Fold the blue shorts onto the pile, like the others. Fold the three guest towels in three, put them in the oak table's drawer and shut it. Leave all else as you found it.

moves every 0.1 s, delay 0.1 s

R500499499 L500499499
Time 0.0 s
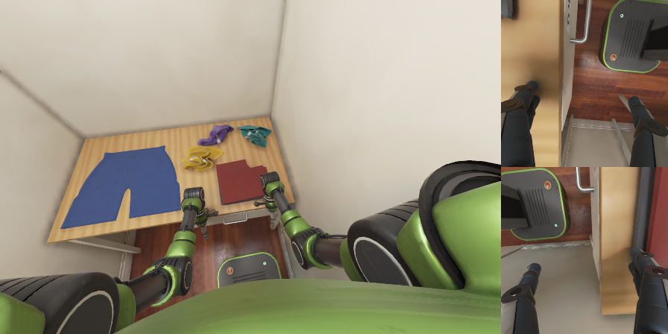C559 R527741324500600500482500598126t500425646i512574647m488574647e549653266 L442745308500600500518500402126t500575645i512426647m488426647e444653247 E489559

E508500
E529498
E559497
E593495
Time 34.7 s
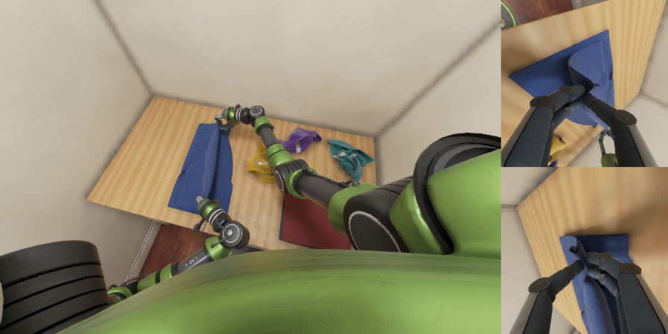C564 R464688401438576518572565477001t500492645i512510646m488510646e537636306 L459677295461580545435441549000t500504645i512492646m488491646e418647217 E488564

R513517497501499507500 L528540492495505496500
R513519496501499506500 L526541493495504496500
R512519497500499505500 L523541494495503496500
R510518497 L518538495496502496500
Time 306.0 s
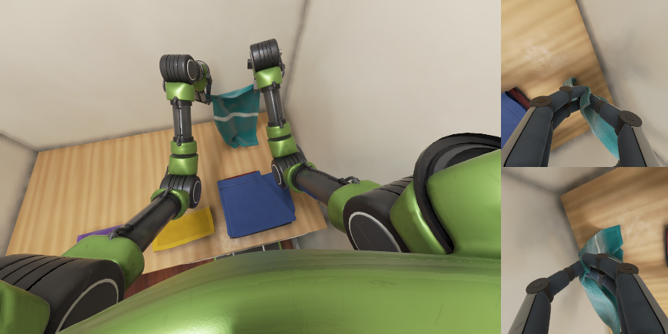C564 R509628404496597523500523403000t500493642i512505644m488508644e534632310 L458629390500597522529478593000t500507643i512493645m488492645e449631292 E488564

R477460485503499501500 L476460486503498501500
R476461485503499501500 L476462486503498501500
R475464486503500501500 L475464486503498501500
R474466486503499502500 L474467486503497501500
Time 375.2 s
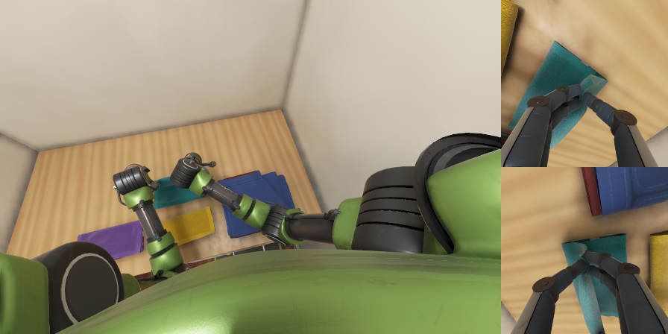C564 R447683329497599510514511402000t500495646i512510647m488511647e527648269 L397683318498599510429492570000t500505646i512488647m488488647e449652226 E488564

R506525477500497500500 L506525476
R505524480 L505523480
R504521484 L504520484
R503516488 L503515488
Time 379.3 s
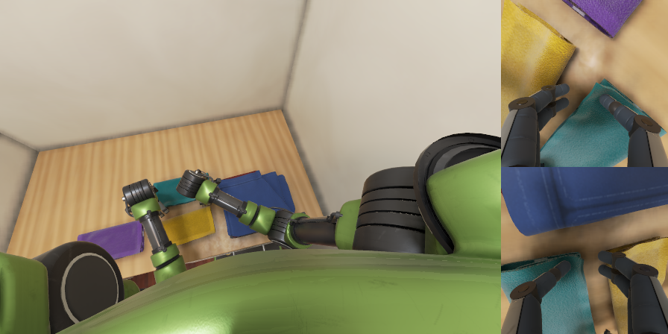C564 R453696308505598483517482403040t500471646i512528647m488528647e532649266 L403695295505598482428516568044t500531645i512470646m488470647e454651218 E488564

R503481491502500501500 L503481491502498501500
R502479494503500501500 L502479494503499501500
R502479496504500501500 L502479496503500501500
R501479498504500501500 L501479499504500501500
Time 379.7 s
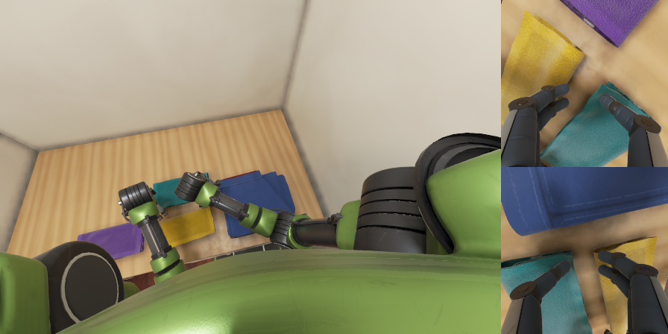C564 R454690305504599485517484403040t500471646i512528647m488528647e533650265 L404690292505599484427514567044t500531645i512470646m488470647e455650215 E488564

R501479500504500501500 L501479500504500502500
R500478501504500501500 L500478502505500502500
R500478501505500501500 L500479503505500501500
R500481501504500501500 L500480504504500501500
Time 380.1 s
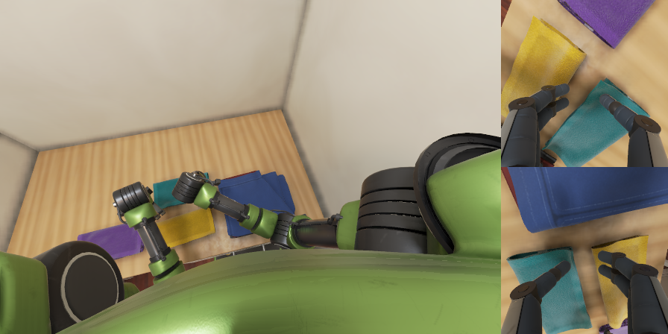C564 R454683306503599489517489402040t500471646i512528647m488528647e532650264 L404683293503599489427510567044t500531645i512470646m488470647e456650215 E488564

R500484501504500501500 L500483504503500501500
R500488502 L500487503502500501500
R501491501502500501500 L500491502
L500495501501500500500
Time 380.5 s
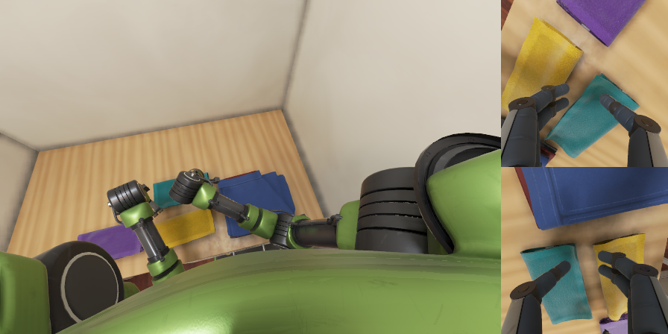C564 R453679307502600493517493402040t500471646i512528647m488528647e532649264 L403678294502600492427507568044t500531645i512470646m488470647e455650216 E488564

hold
hold
hold
B498500500
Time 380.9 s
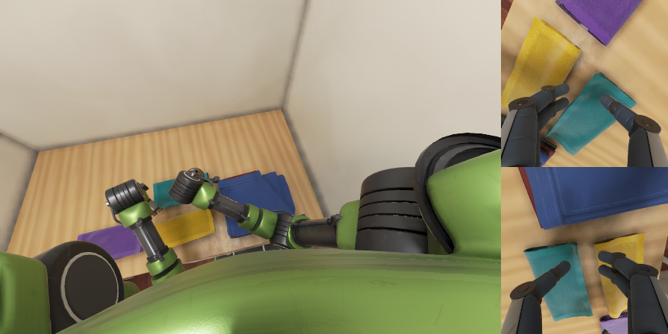C564 R453678307502600494517494402040t500471646i512528647m488528647e532649264 L403678295502600493427507568044t500531645i512470646m488470647e455650216 E488564

B493501500
R501499499 B486502500
B478502500
B471503500
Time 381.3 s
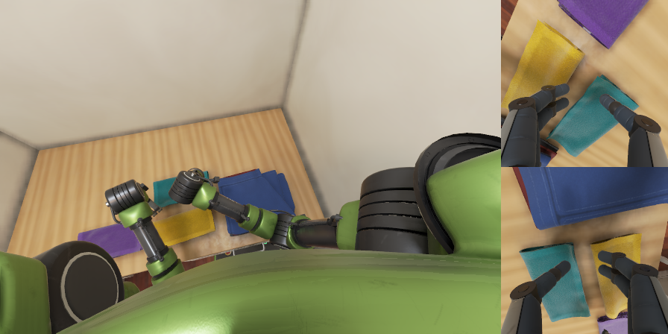C564 R453678306502600493517493402040t500471646i512528647m488528647e532649264 L403678294502600493427507568044t500531645i512470646m488470647e455650216 E488564

B463504501
B457505501
B451505500
B446505500
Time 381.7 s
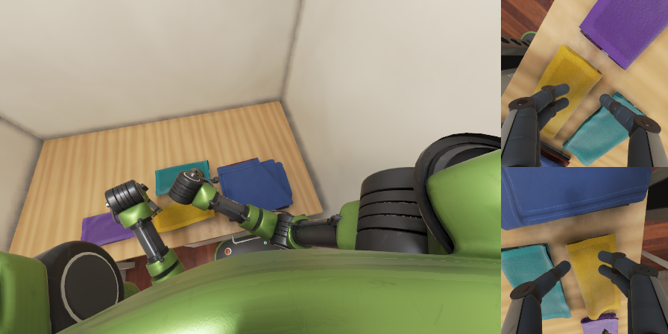C564 R453678306502600494517493402040t500471646i512528647m488528647e532649264 L403678294502600493427507568044t500531645i512470646m488470647e455650215 E488564

B441506500
B436507501
B433507501
B430507501
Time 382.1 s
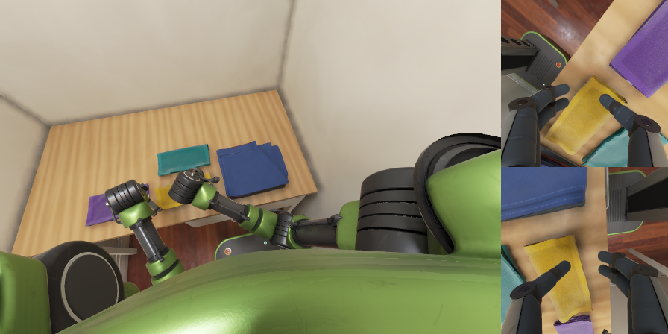C564 R453678306502600494517493402040t500471646i512528647m488528647e531649267 L403678294502600493427507568044t500531645i512470646m488470647e455650219 E488564

B428508500
B426508500
B426508501
B426508501
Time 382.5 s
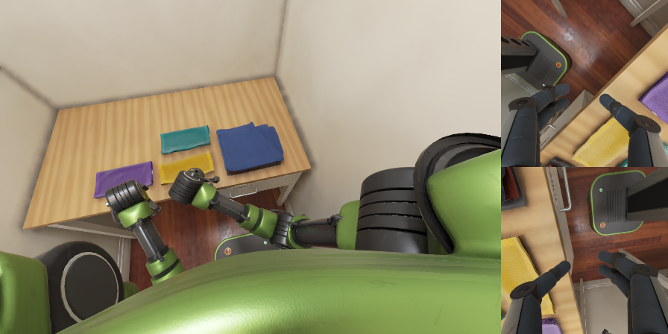C564 R453678307502600494517493402040t500471646i512528647m488528647e531649268 L403678295502600493427507568044t500531645i512470646m488470647e455650220 E488564

B428508501
B430507500
B432507500
B435507500
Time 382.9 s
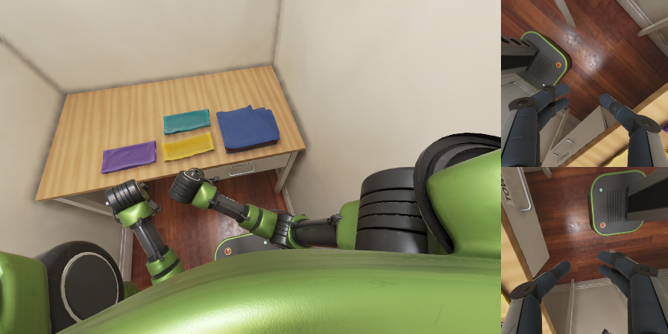C564 R453678307502600494517494402040t500471646i512528647m488528647e531649268 L403678295502600493427507568044t500531645i512470646m488470647e455650220 E488564

B440506501
B445505501
B450505501
B456505500
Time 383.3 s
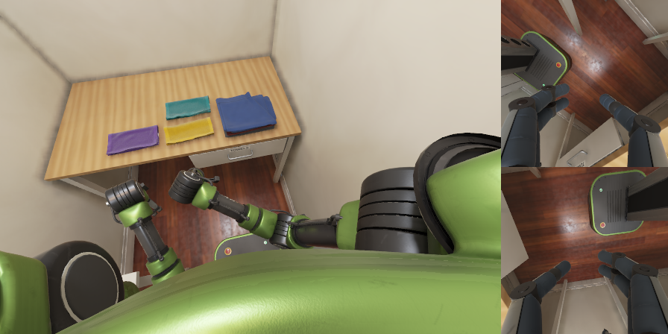C564 R453678307502600494517494402040t500471646i512528647m488528647e532650268 L403677295502600493427506568044t500531645i512470646m488470647e455650220 E488564

B463504500
B470503500
B477503500
B484502500
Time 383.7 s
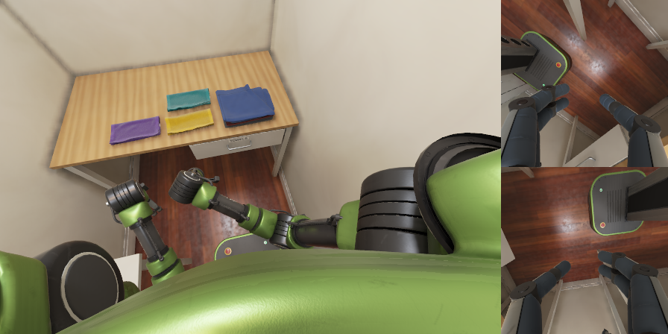C564 R453678307502600494517494402040t500471646i512528647m488528647e532650265 L403677295502600493427506568044t500531645i512470646m488470647e455650217 E488564

B492501500
hold
hold
hold
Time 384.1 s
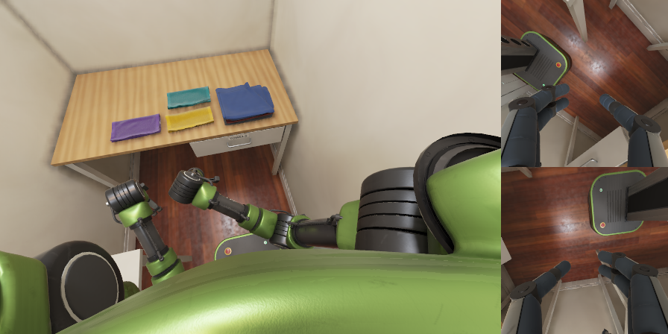C564 R453678307502600494517494402040t500471646i512528647m488528647e532649264 L403678295502600493427507568044t500531645i512470646m488470647e455650216 E488564

hold
hold
Rt500501500i500499500m500498500
R503500502501500500500t500505500i500495500m500494500
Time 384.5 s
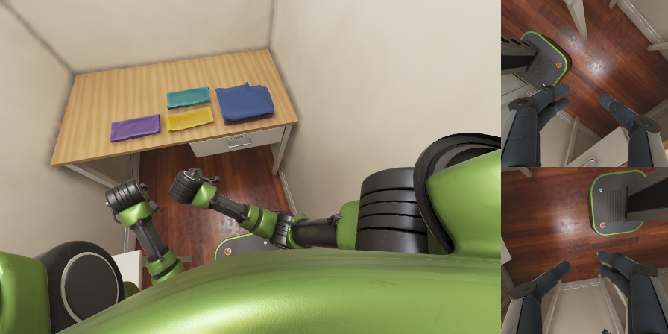C564 R453678307502600494517494402039t500471646i512528647m488527647e532649264 L403678295502600493427507568044t500531645i512470646m488470647e455650216 E488564

R506501507503500501500t500505500
R511503516505500501500t500505500i500495500
R517505523508500502500t500507498i500495499m500494498
R523509534511500503500t500501500i500499500m500499500
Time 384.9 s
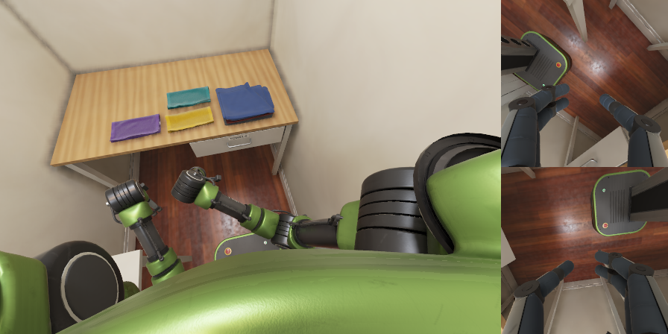C564 R455678310501600497518497402029t500476646i512523646m488522647e533650264 L403678295502600493427507568044t500531645i512470646m488470647e455650216 E488564

R528512542514499504500m500501500
R531515548517499504500
R532517550518499504500
R531518551518500504500
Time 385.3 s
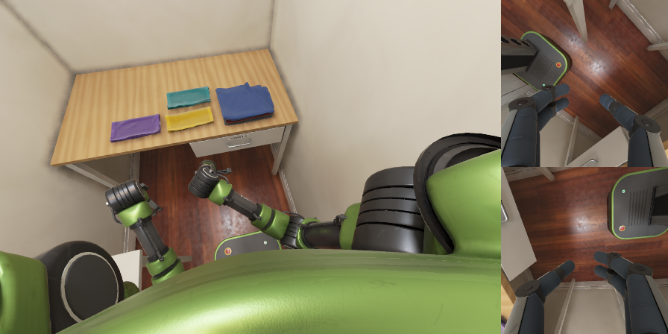C564 R464683325497599514518514403028t500477646i512522646m488522647e543652261 L403678295502600493427507568044t500531645i512470646m488470647e455650216 E488564

R529519550518500504500
R527521550518500504500
R526522550518499504500
R525524550518499504500
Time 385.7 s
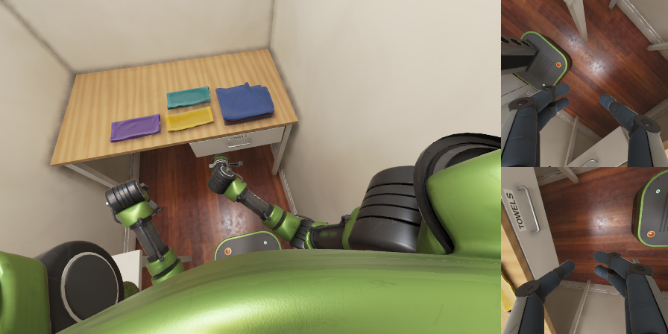C564 R473689342493594532517533407028t500477646i512522646m488522647e550652258 L403678295502600493427507568044t500531645i512470646m488470647e455650216 E488564

R524525549518499504500
R522527549517499503500
R521528549517499503500
R520530550517499503500
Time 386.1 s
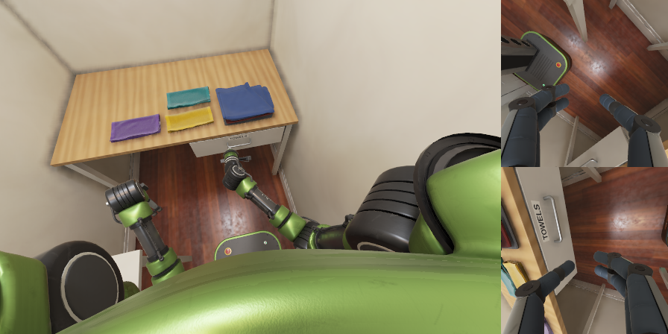C564 R479696356490588547517548414028t500477646i512522646m488522647e552652257 L403678295502600493427507568044t500531645i512470646m488470647e455650216 E488564

R518532549517499503500
R517533548517499503500
R515534545516499503500
R512532541514499503500
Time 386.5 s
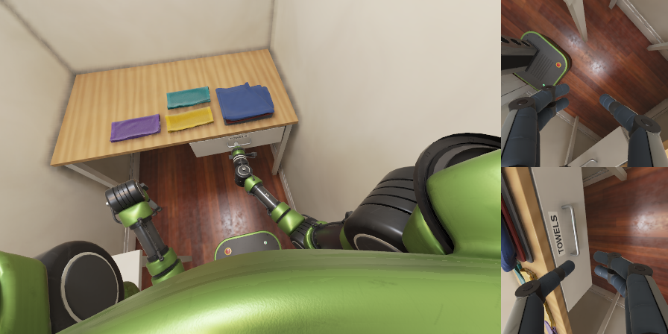C564 R485706373487577562515563424028t500477646i512522646m488522647e550652260 L403678295502600493427507568044t500531645i512470646m488470647e455650216 E488564

R510529534512499502500
R507521526509499502500
R504514518507499501500
R502508511
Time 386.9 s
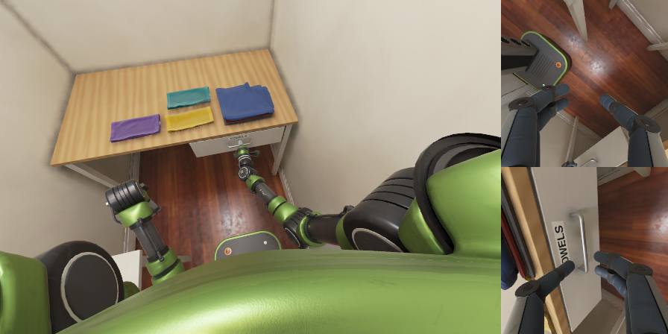C564 R489715384485568571514573433028t500477646i512522646m488522647e544651269 L403678294502600493427507568044t500531645i512470646m488470647e455650216 E488564

hold
hold
hold
hold
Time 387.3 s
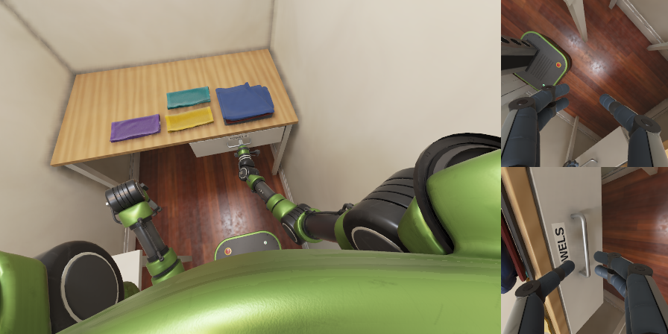C564 R489717386484567573514574435028t500477646i512522646m488522647e543650271 L403678294502600493427507568044t500531645i512470646m488470647e455650216 E488564

hold
hold
R500499499
R499499500
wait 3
R500500500t500502500i500498500m500498500
R500501502t500505498i500497499m500497499
R499504505t500502500i500498500m500498500
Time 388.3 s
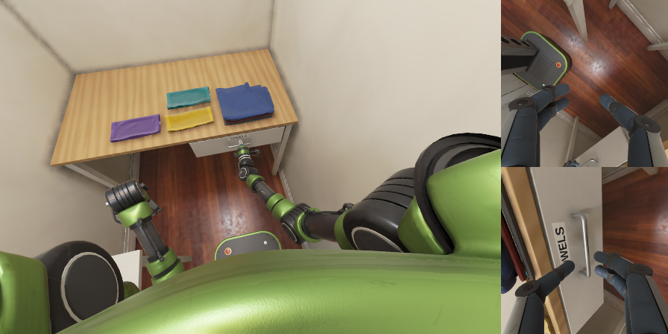C564 R488717386484567573514574435028t500477646i512522646m488522647e542650272 L403678295502600493427507568044t500531645i512470646m488470647e455650216 E488564

R499508508t500506498i500496499m500496499
R498512512t500499501i500501501m500501501
R497516515i500501501m500501501
R496517517
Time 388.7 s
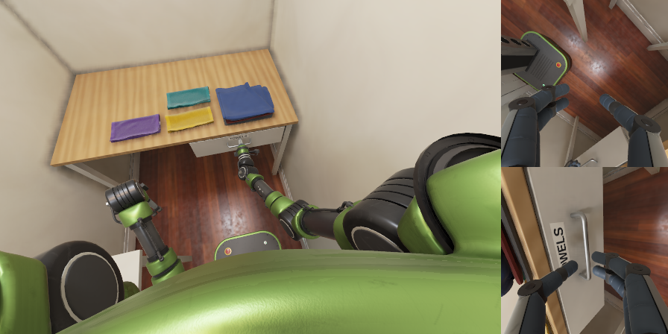C564 R488719389484567573514574435021t500481645i512519646m488519646e539649277 L403678295502600493427507568044t500531645i512470646m488470647e455650216 E488564

R496518517
R497516516
R497513513
R498509509
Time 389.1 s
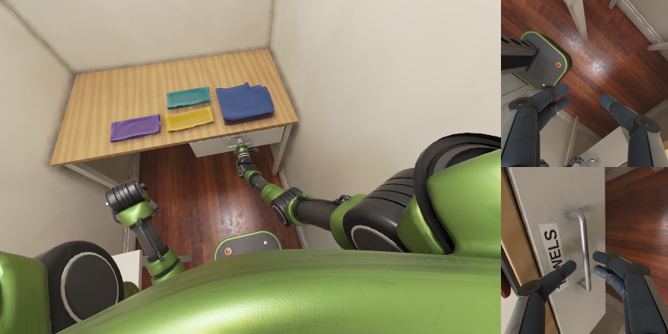C564 R487725394484567573514574435024t500479646i512520647m488520647e534645286 L403678294502600493427507568044t500531645i512470646m488470647e455650216 E488564

R499506506
hold
hold
hold
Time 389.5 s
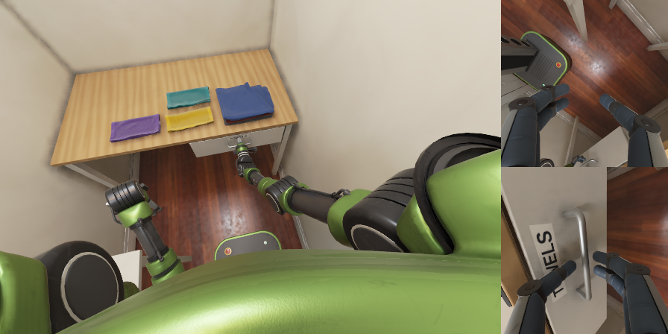C564 R486727397484567573514574435024t500479646i512520647m488520647e530641293 L403678294502600493427507568044t500531645i512470646m488470647e455650216 E488564

hold
hold
Rt500505500i500494500m500494500
hold
Rt500505500i500494500m500494500
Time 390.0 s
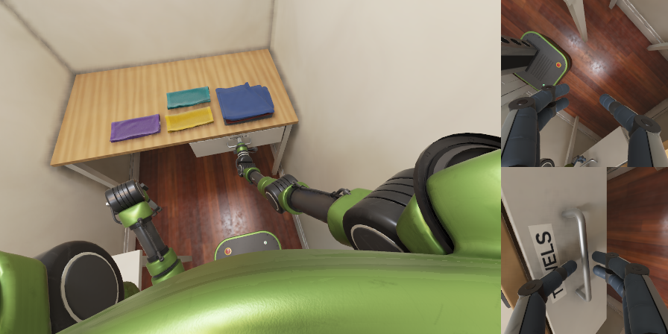C564 R486727397484567573514574435017t500483646i512517647m488517647e529641294 L403678294502600493427507568044t500531645i512470646m488470647e455650216 E488564

Rt500505500i500494500m500494500
Rt500505500i500494500m500494500
Rt500505500i500494500m500494500
Rt500505500i500496499m500493499
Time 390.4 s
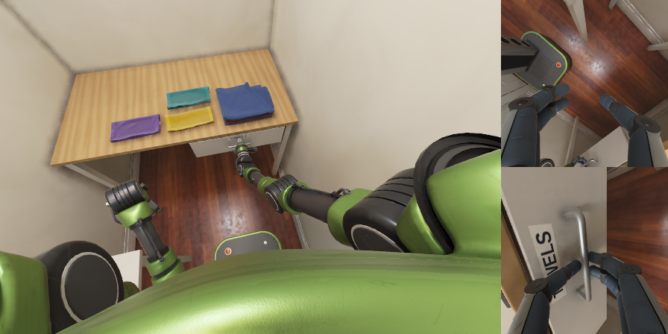C564 R486727397484567573514574435006t500488646i512511647m488511648e529641294 L403678294502600493427507568044t500531645i512470646m488470647e455650216 E488564

Rt500501500i500498499m500497499
Rt500511494i500490495m500490495
Rt500521488i500482491m500482491
Rt500528482i500476487m500476487
hold
